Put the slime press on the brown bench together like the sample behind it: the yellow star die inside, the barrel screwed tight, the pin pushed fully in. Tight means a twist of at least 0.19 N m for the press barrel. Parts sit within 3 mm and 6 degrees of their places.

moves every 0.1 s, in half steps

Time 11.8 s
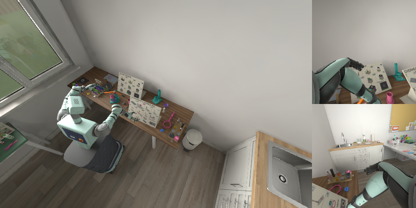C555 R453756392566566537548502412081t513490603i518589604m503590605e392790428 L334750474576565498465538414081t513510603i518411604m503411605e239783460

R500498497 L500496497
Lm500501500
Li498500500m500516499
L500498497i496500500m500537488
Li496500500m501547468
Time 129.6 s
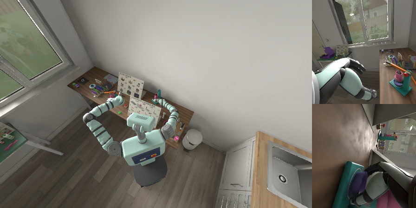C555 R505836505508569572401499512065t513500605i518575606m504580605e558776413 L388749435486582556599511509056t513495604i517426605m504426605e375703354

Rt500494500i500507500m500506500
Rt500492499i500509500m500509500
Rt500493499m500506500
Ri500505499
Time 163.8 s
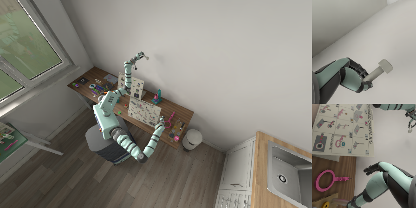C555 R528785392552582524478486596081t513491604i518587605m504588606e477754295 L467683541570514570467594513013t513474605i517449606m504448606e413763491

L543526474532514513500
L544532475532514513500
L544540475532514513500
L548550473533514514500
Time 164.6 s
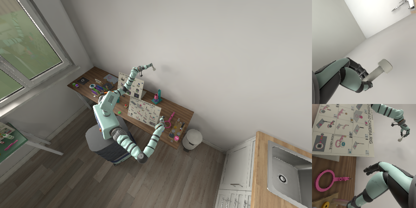C555 R528785392552582524478486596081t513491604i518587605m504588606e477754295 L490707528580500560455566560013t513474605i517449606m504448606e403776499

L543590474528512520500e486532504
L538594473525512520500e486532501
L533594473522512520500e489532498
L528594472522510520500
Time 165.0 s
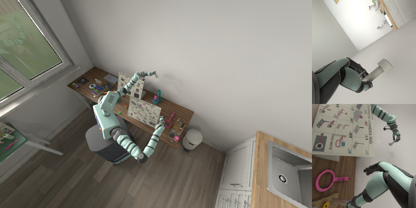C555 R528785392552582524478486596081t513491604i518587605m504588606e477754295 L499729522585502553452547575013t513474605i517449606m504448606e399784500

L524596473522510520500
L518598474519510520500
L514598472518510522500
L511598473518510522500
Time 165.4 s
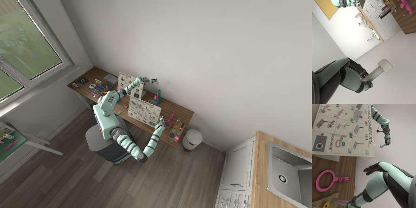C555 R528785392552582524478486596081t513491604i518587605m504588606e477754295 L503751516588507547452527584013t513474605i517449606m504448606e396791499

L509598473517510520500
L504598474515512522500
L499598475515512522500
L494596473515510522500
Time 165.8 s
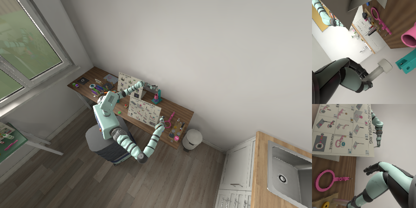C555 R528785392552582524478486596081t513491604i518587605m504588606e477754295 L505774510589516542457508590013t513474605i517449606m504449606e393798498

L493584478512508519500e494524489
L493562483508508515500e498516487
L495536490505504510500
L497512494t502488496
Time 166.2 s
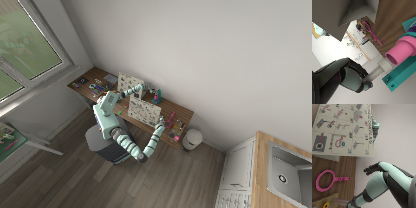C555 R528785392552582524478486596081t513491604i518587605m504588606e477754295 L504787507589522539460499592013t513474605i517449606m504449606e391802496

hold
L497496500
hold
L499502499
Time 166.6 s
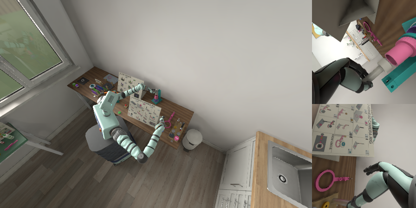C555 R528785392552582524478486596081t513491604i518587605m504588606e477754295 L504787507589522539460499592013t514474605i517449606m504449606e391802496

L498512496503500497500
L498520496
L499520499
L497520500
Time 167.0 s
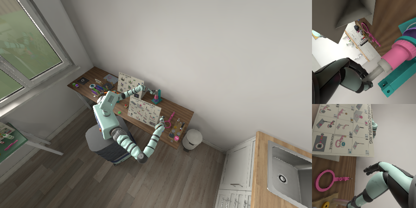C555 R528785392552582524478486596081t513491604i518587605m504588606e477754295 L505792506590521539460498592013t514474605i517449606m504449606e391805494

L496526499
L496536499
L497544500
L497540500
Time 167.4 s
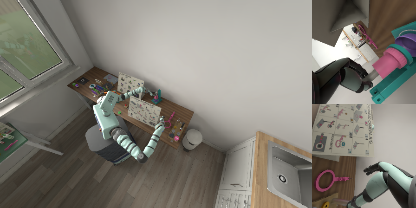C555 R528785392552582524478486596081t513491604i518587605m504588606e477754295 L505801506590521539460498592013t514474605i517449606m504449606e389808492

L497530500
L497518500t500494498i500504499m500502499
Lt501500500i500501500m500501500
Lt500501500i500499500m500499500
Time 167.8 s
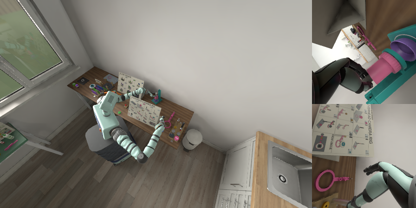C555 R528785392552582524478486596081t513491604i518587605m504588606e477754295 L504805506590521539460498592015t513476605i518448606m504448606e389810491

Lt501501500i500498500m500498500
Lt501502500i500497500m500497500
Lt501503500i500497500m500497500
Lt500508500i500492500m500492500
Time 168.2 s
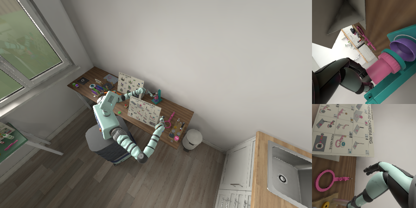C555 R528785392552582524478486596081t513491604i518587605m504588606e477754295 L505805506589521539460498592020t514478605i518445606m504445606e389810491

Lt499511499i500489499m500488499
Lt499508499
Lt499504500
Li500498500
hold
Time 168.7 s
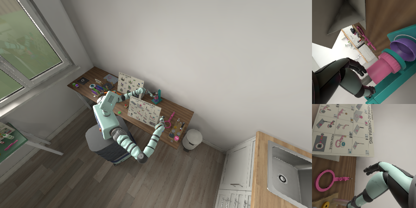C555 R528785392552582524478486596081t513491604i518587605m504588606e477754295 L505805506590521539460498592040t513487605i518434605m504434605e389810491

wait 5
L499496499
hold
hold
hold
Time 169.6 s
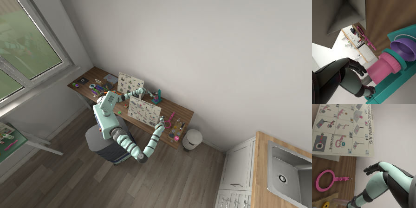C555 R528785392552582524478486596081t513491604i518587605m504588606e477754295 L505805506590521539460498592040t513487605i518434605m504434605e389810490

L497482500
L497468500
L496458499
L496454499
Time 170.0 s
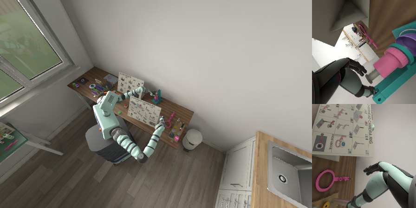C555 R528785392552582524478486596081t513491604i518587605m504588606e477754295 L505798506589521540460498592040t513487605i518434605m504434605e390808492

L497456500
L497462500
L497478500
hold
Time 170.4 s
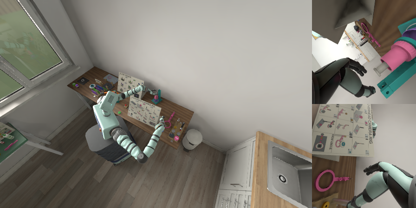C555 R528785392552582524478486596081t513491604i518587605m504588606e477754295 L505792506589521539460498592040t513487605i518434605m504434605e390805494

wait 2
L497494500501500499500
L498486511503496497500
L499468528503486494500
L498446544502476489500e501478517
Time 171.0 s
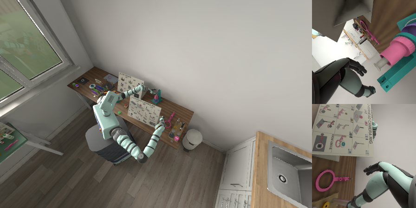C555 R528785392552582524478486596081t513491604i518587605m504588606e477754295 L505789509588518544456498590040t513487605i518434605m504434605e391804495

L496420558503470481500e498468526
L491392567507466471500e497460530
L482362567509466460500e493452532
L470332557513472447500e492444533
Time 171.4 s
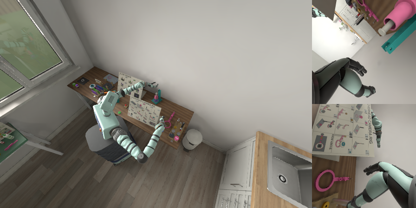C555 R528785392552582524478486596081t513491604i518587605m504588606e477754295 L503766524576499565436506576040t513487605i518434605m504434605e389795502

L475304528528482439500e500428530
L483286492548494435500e517408523
L481284458562506437500e521396516
L468294428571516443500e518390510
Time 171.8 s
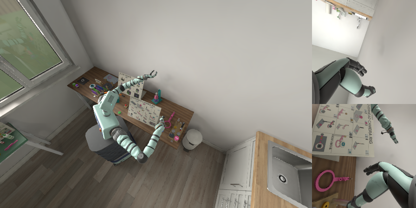C555 R528785392552582524478486596081t513491604i518587605m504588606e477754295 L499719524560446559437513576040t513487605i518434605m504434605e391776507

L456320406578526452500e510388507
L447356398583530467500e501388501
L444396401581530485500m499501500e493394496
L443430416577528502500e487398494
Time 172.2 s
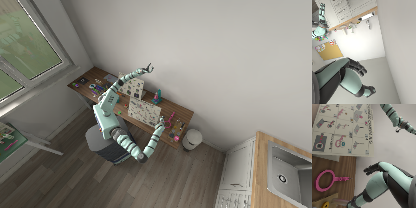C555 R528785392552582524478486596081t513491604i518587605m504588606e477754295 L488686501548412502454477586040t513487605i518434605m504434605e390752508

L446462440570524515500e482410490
L450482466562516524500e482422487
L452490484551508527500e482432487
L457496496538504529500e481446485
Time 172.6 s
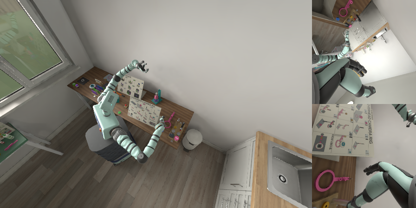C555 R528785392552582524478486596081t513491604i518587605m504588606e477754295 L478682491558430458472434570040t513487605i518434605m503435605e385735507

L465498503528500525500e485458487
L473498506518498519500e492472490
L482498505509498511500
L492498503504500504500
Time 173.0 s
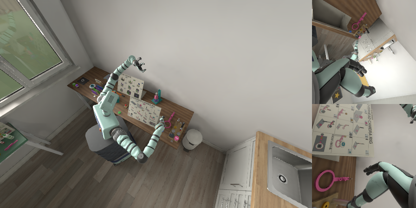C555 R528785392552582524478486596081t513491604i518587605m504588606e477754295 L473683491568446449482421559040t513487605i518434605m503435605e381728505

hold
hold
hold
hold
hold
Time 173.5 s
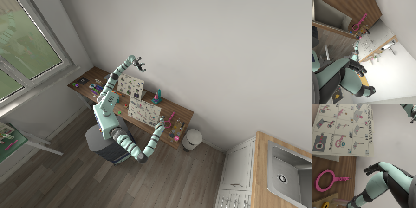C555 R528785392552582524478486596081t513491604i518587605m504588606e477754295 L473683492568447449483421559040t513487605i518434605m503435605e382728505

L494498497
hold
hold
hold
L497502497501500501500
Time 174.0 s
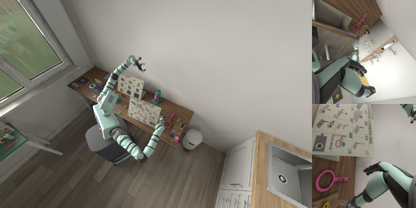C555 R528785392552582524478486596081t513491604i518587605m504588606e477754295 L473683491567447449483421559040t513487605i518434605m503435605e381728505

L500520492506500511500
L505554483517500526500
L505596477529500548500
L496638483537496569500
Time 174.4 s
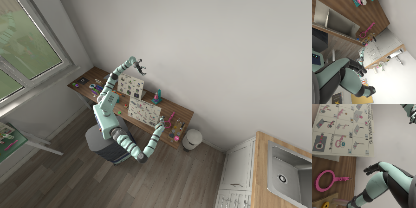C555 R528785392552582524478486596081t513491604i518587605m504588606e477754295 L474697488576469443500412548040t513487605i518434605m503435605e380727505

L476670503545490587500
L448686531549480604500e489474488
L412686558551466614500e488466486
L379664580550454615500
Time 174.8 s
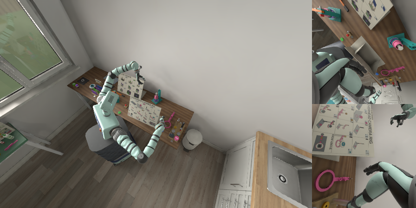C555 R528785392552582524478486596081t513491604i518587605m504588606e477754295 L464740495578548459560423523040t513487605i518434605m503435605e375722504

L354634589550446612500
L343600587549440604500
L347566574547440591500
L361540558542444576500
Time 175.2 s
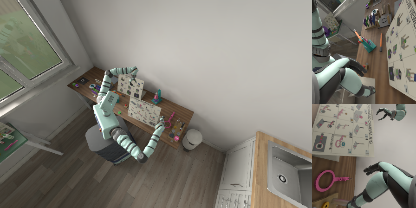C555 R528785392552582524478486596081t513491604i518587605m504588606e477754295 L429765516526596511588472539040t513487605i518434605m503435605e369718503

L386522540534454561500
L416512524526466543500e498494496
L451504512517480526500e501500499
L479500505
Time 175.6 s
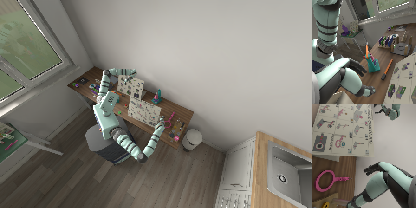C555 R528785392552582524478486596081t513491604i518587605m504588606e477754295 L409769523488594532581491558040t513487605i518434605m503435605e366716502

L494498500502498504500
hold
hold
hold
hold
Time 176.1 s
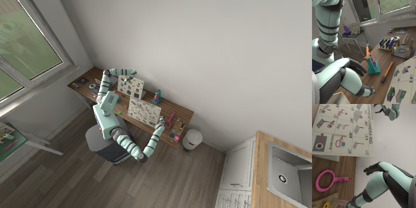C555 R528785392552582524478486596081t513491604i518587605m504588606e477754295 L409769523486594532580492559040t513487605i518434605m503435605e367716502

hold
L500498500
hold
hold
hold
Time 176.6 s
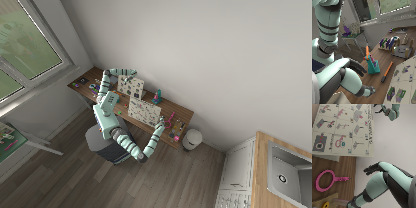C555 R528785392552582524478486596081t513491604i518587605m504588606e477754295 L409769523486594532580492559040t513487605i518434605m503435605e367716502

L476518505494498500500
L455540511489496501500
L443558516487492502500
L437572516489488501500
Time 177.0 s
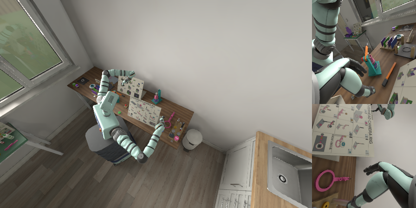C555 R528785392552582524478486596081t513491604i518587605m504588606e477754295 L400780525484596524577497563040t513487605i518434605m503435605e361721506

L437580516490484499500
L440580516493482499500
L441580514499480499500
L441582511504478498500
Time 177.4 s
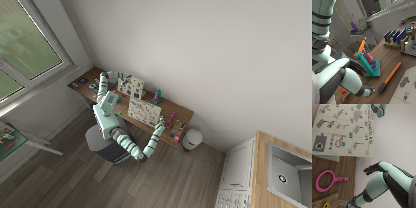C555 R528785392552582524478486596081t513491604i518587605m504588606e477754295 L387799529481596519567499574040t513487605i518434605m503435605e350732512

L442582510506478500500
L444582508507480501500
L444582506510480501500
L446578503510482501500
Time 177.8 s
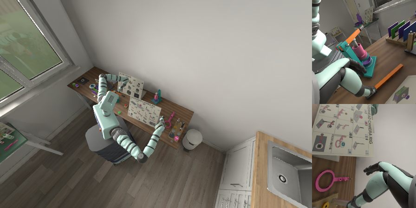C555 R528785392552582524478486596081t513491604i518587605m504588606e477754295 L374818531477595521555495584040t513487605i518434605m503435605e342741514

L453562498510486501500
L464544495507490501500
L480522495504494501500
hold
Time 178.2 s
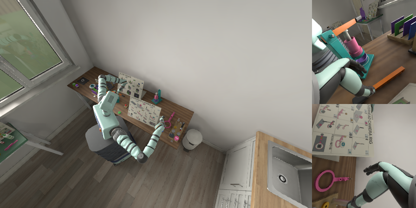C555 R528785392552582524478486596081t513491604i518587605m504588606e477754295 L368827530474594524549492587040t513487605i518434605m503435605e339744514

hold
hold
hold
L493520505t500497500i500503500m500503500
L486544512t500495500i500505500m500505500
